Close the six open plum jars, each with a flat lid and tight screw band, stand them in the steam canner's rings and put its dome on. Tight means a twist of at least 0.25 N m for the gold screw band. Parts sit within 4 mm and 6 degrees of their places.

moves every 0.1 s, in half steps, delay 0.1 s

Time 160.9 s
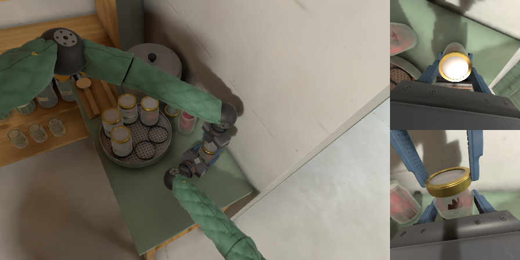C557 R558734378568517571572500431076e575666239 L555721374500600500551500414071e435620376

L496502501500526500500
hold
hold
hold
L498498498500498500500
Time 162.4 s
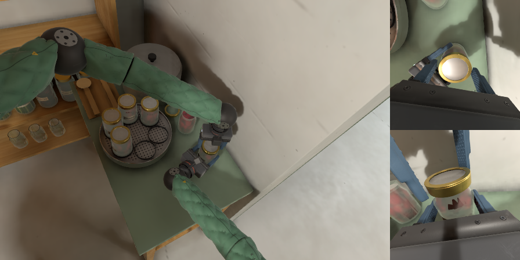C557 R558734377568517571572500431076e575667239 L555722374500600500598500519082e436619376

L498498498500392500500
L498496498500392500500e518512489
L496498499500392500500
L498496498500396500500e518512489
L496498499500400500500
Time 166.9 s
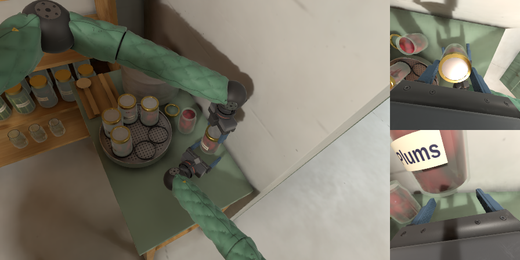C557 R558734377568517571572500431096e575666239 L553692374500600500542500409071e431605379

L416456497e437488526
L399482500e426492528
L394500497e425506526
L396506499e425506522
L398506496e422508521
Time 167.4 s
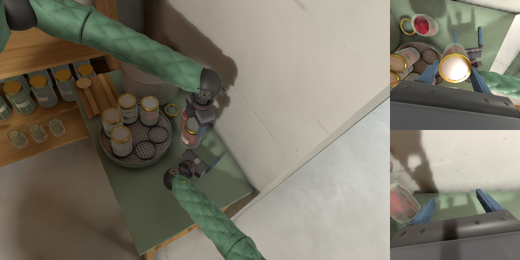C557 R558733378568517571572500431096e575666239 L530686374500600500543500410071e410598387

L396508497e420508517
L400502496500498500500e421506515
L396508497e421514513
L402506496e422506509
L412518496e436514504
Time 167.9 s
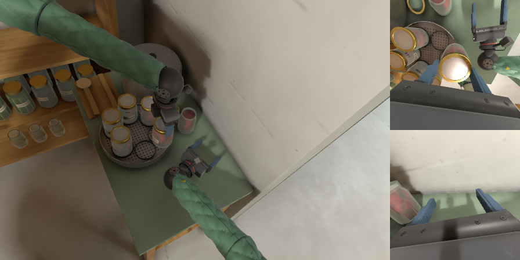C557 R558733378568517571572500431096e575666239 L503689374500600501544500410071e385597392

L431524497e452520502
Re491502509 L455532497e476526502
L477544496e498532502
L491540495e512526502
L495534497e516526499
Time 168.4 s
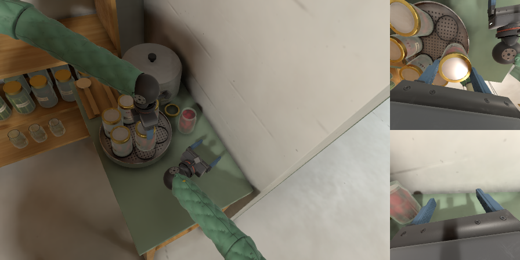C557 R558734378568517571572499431096e575666239 L489700374500600500544500410071e372601393

L500512498e516516501
Le512514500
hold
hold
hold
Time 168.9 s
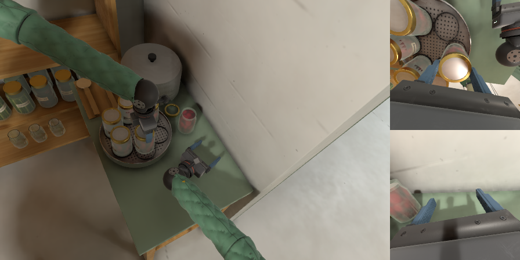C557 R558734378568517571572499431096e575666239 L489704374500600500544500410071e372604393

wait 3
L499492496
hold
L501492496
L503492493
hold
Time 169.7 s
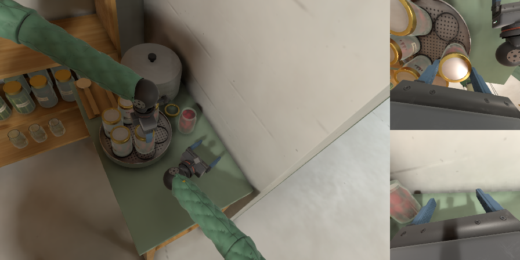C557 R558734378568517571572499431096e575666239 L489704374500600500544500410071e372604393

hold
hold
L499498496
L499504496
L501506496
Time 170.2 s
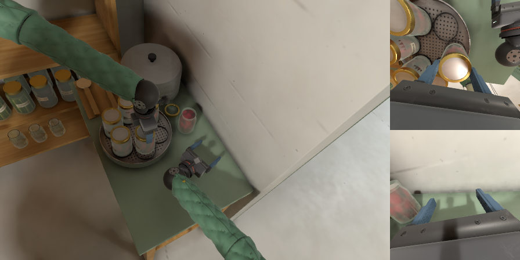C557 R558734378568517571572499431096e575666239 L489705374500600500544500410071e372604393

L501506496
L501506496
L499506496
L499506496
L500506498
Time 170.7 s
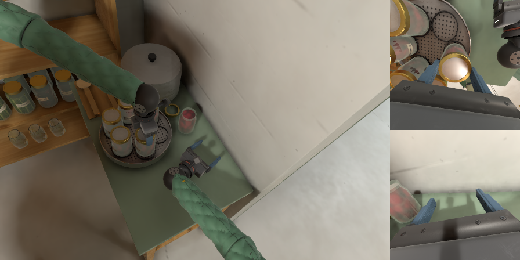C557 R558734378568517571572499431096e575666239 L490709373500600500544500410071e373606393

L500506498
L499506496
L499506496
L502504498e518506501
hold
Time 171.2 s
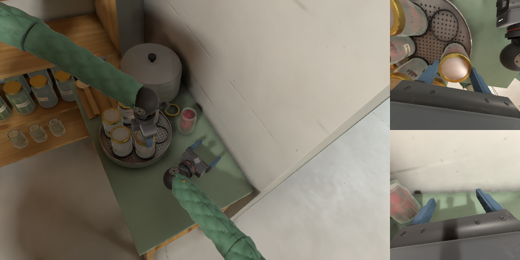C557 R558734378568517571572499431096e575666239 L489712374500600500544500410071e374608393

hold
L499494496
hold
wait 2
L499498496500500500514
hold
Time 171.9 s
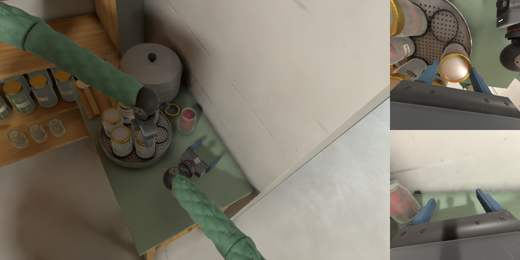C557 R558734378568517571572499431096e575667239 L490712374500600500544500410071e374607393

hold
L500498498
R497496505502494500500 L500488498500490500500
R490494514500480500500 L498470500500472500500
R482492525500466500500e509474503 L489452508500450500500
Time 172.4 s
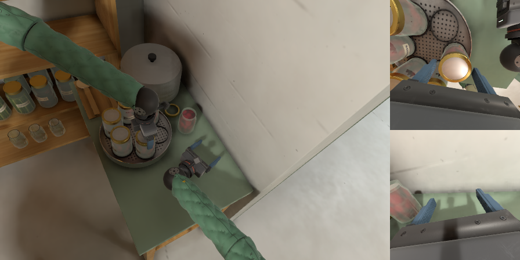C557 R558734378567517572573500432096e575667239 L490711374500600500546500411085e374607393

R475490532500454502500e512466502 L477436520500430500500
R470488537500446502500e514466502 L461440537500416500500
R468490538500442500500e514470502 L446456551500406502500
R466486540500442500500e509478505 L437478563500402502500
R464488538500442500500e501490506 L434494567500402500500
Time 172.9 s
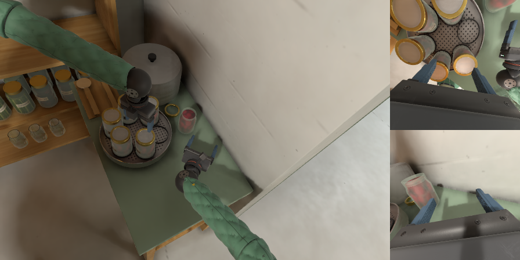C557 R551732388532517593595500467096e580658238 L482699382500600500591500459085e362602393

R469488533500444500500e497502505 L437506563500410500497
R474490525500454500500e492502513 L447510551500426500500
R477492520500460500500e489486534 L454508544500434502500
R477490520500462500500e487464555 L458506541500436502500
R479492518500462500500e481448572 L454510544502434500500
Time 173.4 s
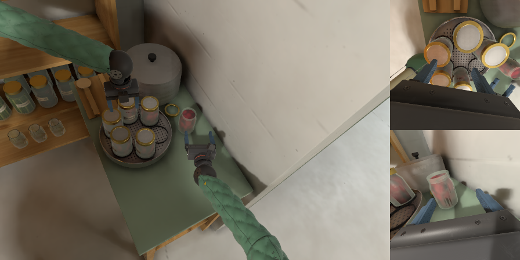C557 R543730397488516598599500512096e581653239 L466700398500600500594500535082e346603391

R479490518500462500500 L451510548502428500500
R478490514498468500500 L446510553500422500500
R483492509498474500500 L439514561500412500500e475514494
R490494502498484500500 L433516563500406500500e477512494
L435514563500402500500e477514494
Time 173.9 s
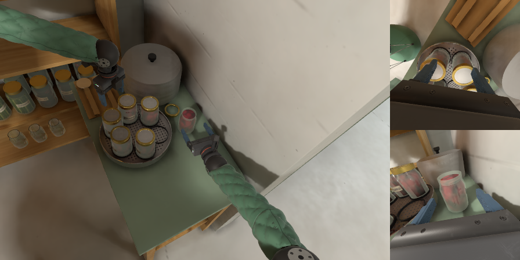C557 R538729402459517590591500542096e577638255 L452704413500600500548500588082e335606388

R499496496 L435514563500402502500e483514495
L434512565502402502497e485514494
L436514565502404500500e485516494
L434516565500404500500e489516496
L434514565500404500500e496512499
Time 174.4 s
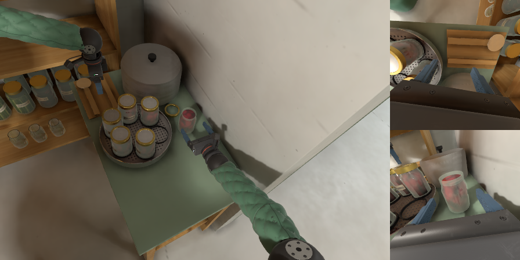C557 R538729402457518588590500544096e577637256 L435709431500600500459500591079e324608385

Re486510516 L436516565500404500500e500514500
L436518565502404500500e507518503
L437520563502404502500e509518503
L442524556500422502500e517518505
L451524546500446500500
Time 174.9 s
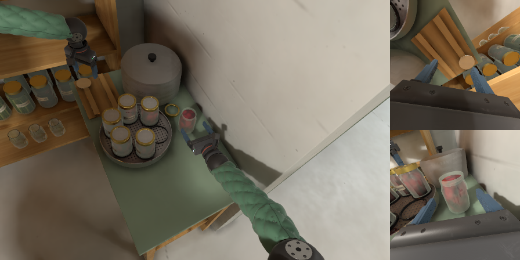C557 R538729402457518588590500544096e577637256 L417715450500600500403500524079e319610383

L460534539502468500500
L470548527
L482544515
L494536503
L500522498
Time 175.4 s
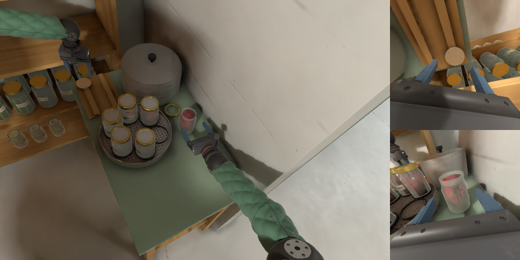C557 R538729402457518588590501544096e576636257 L408726460500600500400500498079e321615383

hold
hold
hold
hold
hold
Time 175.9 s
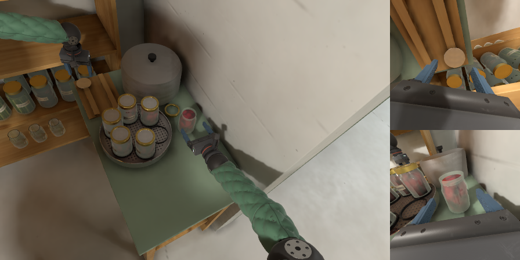C557 R538729402457518588590500544096e577636257 L407729460500600500400500498079e321616384

hold
R494502511502500500500 L502506498
R484506527 L502518498
R476510538 L500526498
R475512545 L500526498
R476512542 L500524498
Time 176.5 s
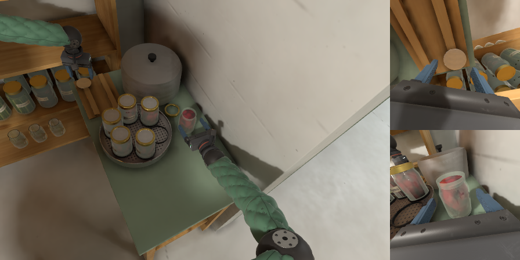C557 R535731409456517588590500544096e572639262 L408734460500600500400500498079e323618384

R477510536 L502522498
R484506527 L501524496
R490502516 L501526496500500500500
R497498505 L501522496
R500498498 L499518496e536518510
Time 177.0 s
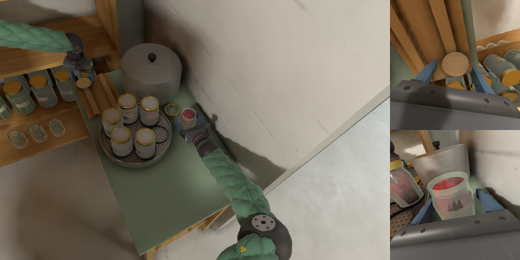C557 R530734418456517588590500544096e564643270 L408742461500600500400500498079e326622385

hold
L500498498
hold
R499498496502500500460 L499496496500500500460
R499498496502500500460 L499496496500500500460
R499498496500500500460 L499496496500500500460
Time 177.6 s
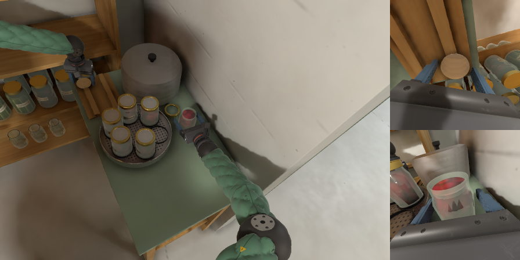C557 R530734418456517589590500544096e564643270 L408744461500600500400500498079e327623385

R501496496500500500460 L502496498500500500460
R501496496500500500490 L502496498500500500490
R501496496500500500490 L499496496500500500490
R501496496500500500490 L499496496500500500490
hold
hold
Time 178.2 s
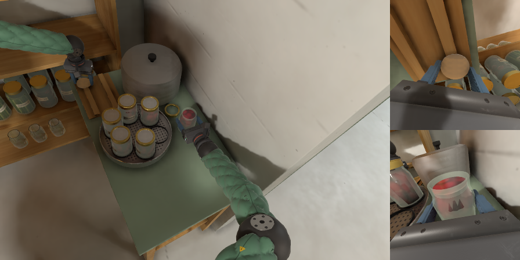C557 R530734418456516588590499545077e564643270 L408744461500600500400500498064e327623385

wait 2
L499472496
L499446496
L502418498500498500500
L506398497e496468501
L519386491500498500500e503462504
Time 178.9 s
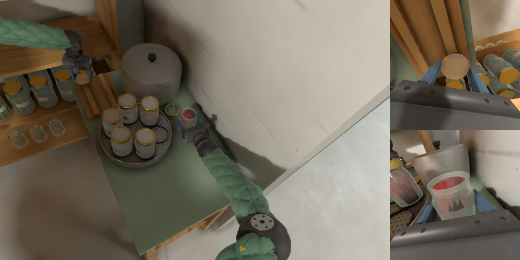C557 R530734418456516588590499545077e564643270 L408735460500600500400500497064e323619384

L534386484
L559402474500498502500
L578420467
L597444462500498500500e567488526
L605468459e582496529
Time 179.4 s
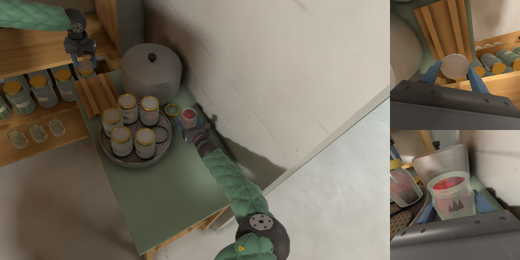C557 R530734418456516588590499544077e563643270 L420709456500600501400500496064e322610384

L611482458500498500500e592504530
L609490458e598508529
L612494455500498500500e599510524
L610494456e599512521
L608494456500498498500e604510520
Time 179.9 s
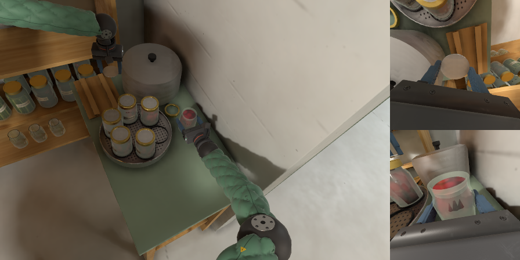C557 R530734418456516588590499544077e564643270 L449705445500600500400500494064e341608390

L610496454
L612494454500498500500
L612492455e617514509
L611494458502498500500e618512505
L614492455e615516500
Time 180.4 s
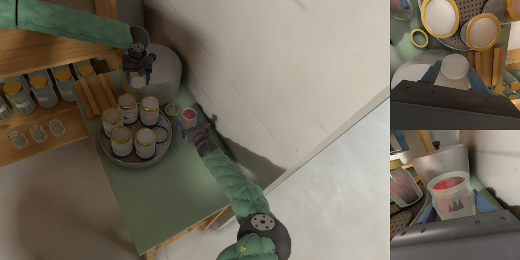C557 R530734418456516588590499544077e564643270 L482704433500600500400500492064e370608393

L608494456500498500500e617522495
L610494456500498500500e622524490
L611494458e621518484
L610494456502498498500e627520482
L601496459e614526478
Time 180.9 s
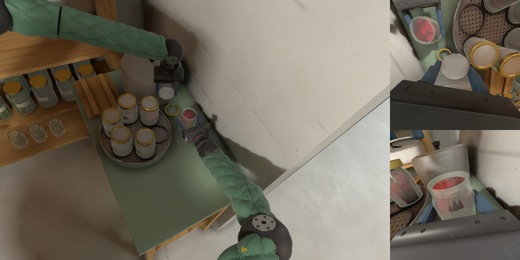C557 R530734418456516588590499544077e564643270 L509704422500600500400500491064e391609392

L589500463500498500500e605528473
L574508468
L557518475
L530528485
L509528494502500498500
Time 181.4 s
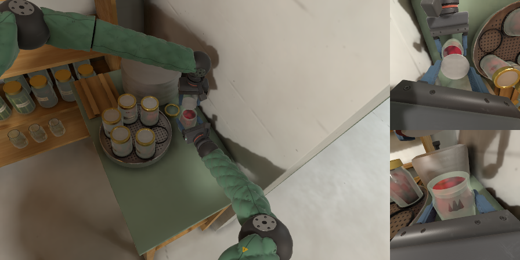C557 R530734418456516588590499544077e564643270 L531706414499600499401499489064e412613387

L498516498
hold
hold
hold
hold
